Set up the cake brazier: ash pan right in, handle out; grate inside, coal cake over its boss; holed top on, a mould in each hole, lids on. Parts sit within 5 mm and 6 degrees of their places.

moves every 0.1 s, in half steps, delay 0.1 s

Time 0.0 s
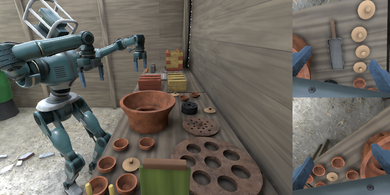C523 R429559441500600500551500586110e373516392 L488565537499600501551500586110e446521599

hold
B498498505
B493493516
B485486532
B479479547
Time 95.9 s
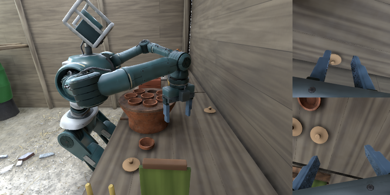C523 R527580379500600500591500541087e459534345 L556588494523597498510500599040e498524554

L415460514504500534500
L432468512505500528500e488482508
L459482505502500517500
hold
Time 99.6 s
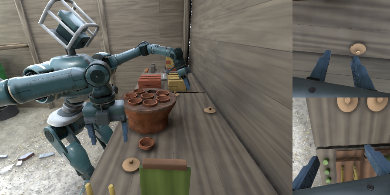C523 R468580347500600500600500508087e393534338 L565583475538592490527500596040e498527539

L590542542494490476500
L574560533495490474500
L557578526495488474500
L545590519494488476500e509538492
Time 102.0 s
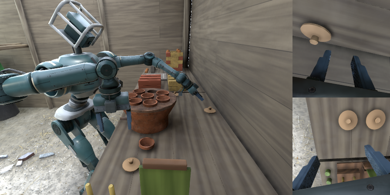C523 R469580364500600500600500507087e394534356 L596616505570571493511500599040e504547552

hold
hold
R511518517506510500500 L499476493500504500500
R524536538513522499506 L496458484500508500500
R531548551516530499500 L494472464500518500500
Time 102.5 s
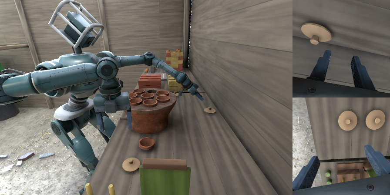C523 R470581366500600501600500505087e395535356 L596615504570571492512500599040e504546553

R535550555518534499500 L491502449500530500500
R537552555520534498500 L495526445500532500500
R537554555517534495500 L499534449500526500500
R537554555519534494500 L500524467499514499500
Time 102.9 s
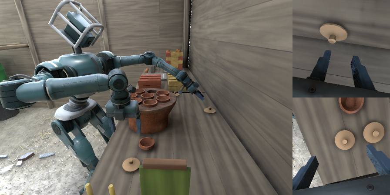C523 R477592377502599514598501481093e401539357 L595613495567571479529500596040e504547551

R537552555517532492500
R537552555517534492500 L500500500
R538554552516534491500e514522503
R535552547515528489500
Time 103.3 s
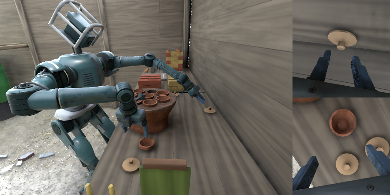C523 R485604390512596525590500456093e405545357 L595616491566570475535500594040e505549549

R530546541512522492500
R517528525507514496500
R507510507
hold
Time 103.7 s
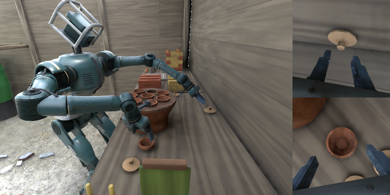C523 R491613398521593531581500442093e408550358 L595616491566570475535500594040e505549549

hold
hold
hold
R505518509
R512538516
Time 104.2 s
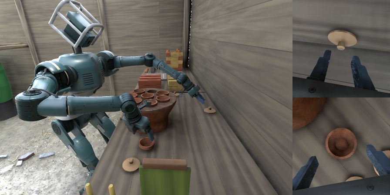C523 R491613398522593531581500442093e408550358 L595616491566570475535500594040e505549549

R515552519
R513552518499500499500
R511544515
R508534512500500500460
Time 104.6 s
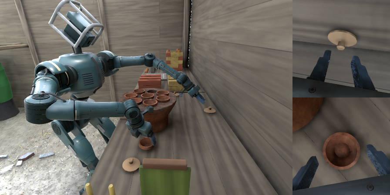C523 R494623402522593531581500442093e412554360 L595616491566571475535500594040e505549549

R504520507500500500460
R503508503500500500460
R500500500500500500460
R500500500500500500490
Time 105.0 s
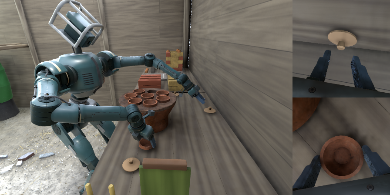C523 R495628404522593530581500442077e414557362 L595616491566570475535500594040e505549549

R500500500500500500490
R500498500500500500490
R500488500
R500474497
R499452490497498500500
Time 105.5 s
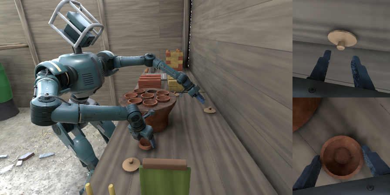C523 R495627404522593530581500442077e414556361 L595616491566571475535500594040e505549549

R496432481497496500500
R495414477494496500500e486456491
R495402477493494498500e490448495
R499396487492496497500
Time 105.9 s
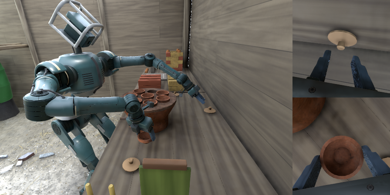C523 R494613400522593528582498443077e411550360 L595616491566570475535500594040e505549549

R503396500489500497500
R506396519489506494500
R509404536490512493500
R512416554492518494500
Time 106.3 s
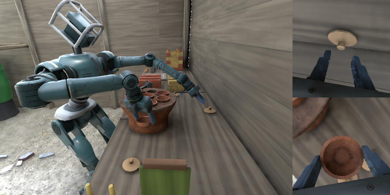C523 R495591400525595521582491444077e411539360 L595616491566570475535500594040e505549549

R516428570493524495500
R517442583496528496500e542448537
R518456593499530496500e546450544
R518468596502532496500e552454553
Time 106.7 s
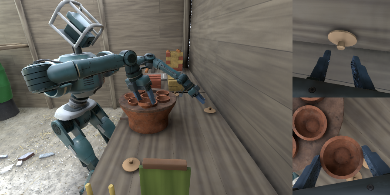C523 R498575414531594511571485431077e417528366 L595616491566570475535500594040e505549549

R517480598503532497500
R516488603504532499500
R516496605506534500500
R516502603507532499500
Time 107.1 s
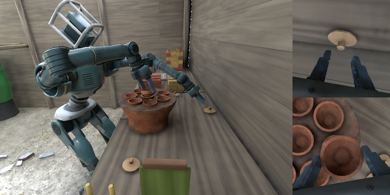C523 R501570436535594505552485416077e429520379 L595616491566570475535500594040e505549549

R513508602509532498500
R513512602510532499500
R513518602510530499500
R513524602511528498500
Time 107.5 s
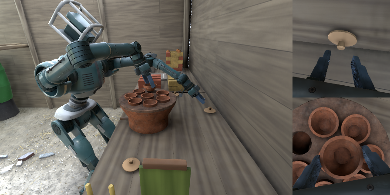C523 R504571458536593501530490405077e440516396 L595616491566570475535500594040e505549549

R512528598511526498500
R508528582511522498500
R506528563510516499500
R504516534507510499500
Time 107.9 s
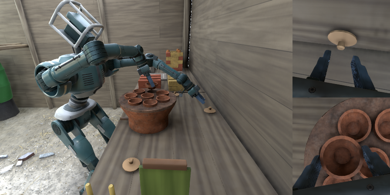C523 R506577479537593502511497401077e448518413 L595616491566571475535500594040e505549549

hold
R500500500
hold
R500502500 L501502499
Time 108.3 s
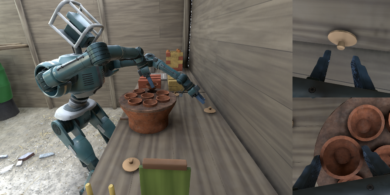C523 R506579484537593503507500400077e449519416 L595616491566570475535500594040e505549549

R500514500 L514514495
R500528500 L527530488
R500534500e504506504 L536538486501502501500
R501530501 L537538484
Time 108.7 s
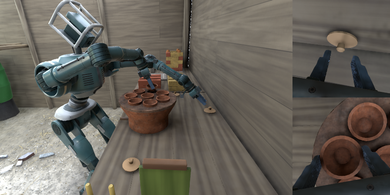C523 R506582484537593503507500400077e450521416 L598619490566571475535500594040e506552545

R499522501 L533532489
R500516500500500500510 L524526491501500499460
R500508500 L514514495
R500504500 L506506497
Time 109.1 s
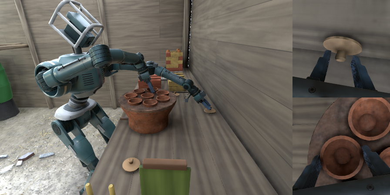C523 R506588484537593503507500400080e451522417 L605627487565571475536500593039e505562532

hold
hold
hold
L500500500
R500492500 L500490500
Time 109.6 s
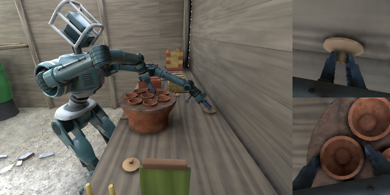C523 R506588484537593503507500400087e451522417 L606627487566571475536500593019e505564531

R500482500 L500474500
R500470500 L492448497
R499464493 L479430495e507430546
R497462465500500503500e496490493 L461418493e503416557
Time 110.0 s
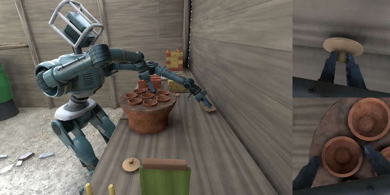C523 R506585484537593503507500400087e450521417 L605622486566571475536499593019e506559534

R497468429498502507460e481488447 L444414489499502501500e495418562
R497478402500504508460 L435414486499504501500e491424558
R494490391500504508460 L434412485
R494500388500504511467 L431416485500502500500
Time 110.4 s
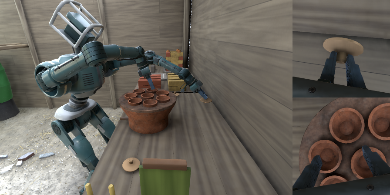C523 R506578471534594501505500400073e446518406 L595604484566571474537500593019e505541546

R496502387500504511500 L430418483500504500500
R497502388501504510500 L423428481
R496502387500506508500 L415436478500504500500
R496500387498506510500 L407448477e481464526
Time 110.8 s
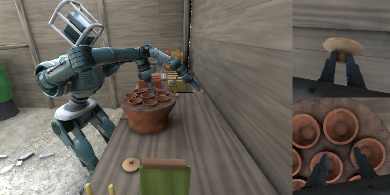C523 R506578446526596501503500400047e439521390 L579587481565571473539500592019e501531556

R497500388500504511500 L403458478e482466522
R497502388501504510500 L400464478501502501500e484472518
R497506388500504508500 L399466476500504500500e487476512
R496514389500504508500 L398472475500504500500e488476505
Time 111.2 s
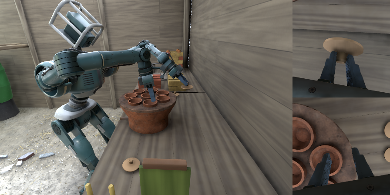C523 R505578421519598500499500400040e431524379 L558577476565571472540500592019e497524561

R496526392500506511500 L396474476e490476498
R497546399500506511500 L395482475500504503500e493478490
R499560408500504508500 L398492475e498478483
R498572415500504508500 L412500478e501480477
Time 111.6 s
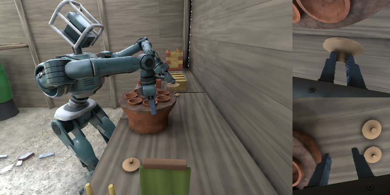C523 R505584398511599499495500400040e427529373 L536572471564571470542500591019e495519562

R498578418501504510500 L430504483500502500500e501486477
R499580422500504508500 L461504490
R499578425500504508500 L486502497
R498570436500504508500
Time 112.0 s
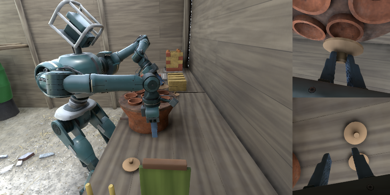C523 R504601380504600500493500400040e427538371 L521572468564571470543500590019e495516557

R499558452
R500534473499502501500
hold
R500500500
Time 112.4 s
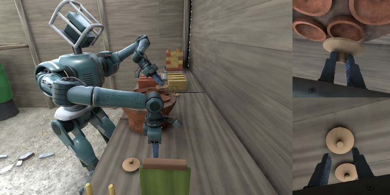C523 R504613370500600500491500400040e429545371 L521573468563571469543500590019e495516557

hold
R500500500
hold
R501510501 L501508499
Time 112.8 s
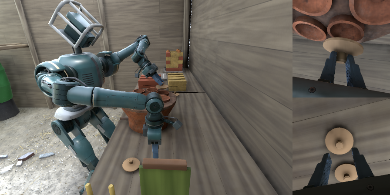C523 R504613370500600500490500400040e429545371 L521573468563571469543500590019e495516557

R503530506501500501500 L503522497
R504550507 L503530497
R504556504 L501532499
R501552501 L501528499
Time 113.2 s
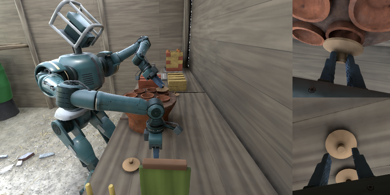C523 R505621371500600500490500400040e431548373 L522577467563571469543500590019e496518556

R501542501 L500520500
R501528501500500500460 L500510500500500500516
R500514500 L500506500
hold
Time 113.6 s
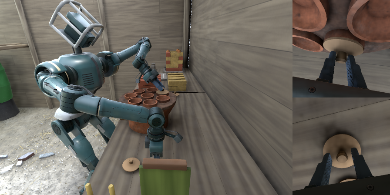C523 R505629371499600500490500400033e432553374 L522581467563571469544500590026e498520555

hold
hold
hold
R500492500 L501494501
R500482500 L501486501
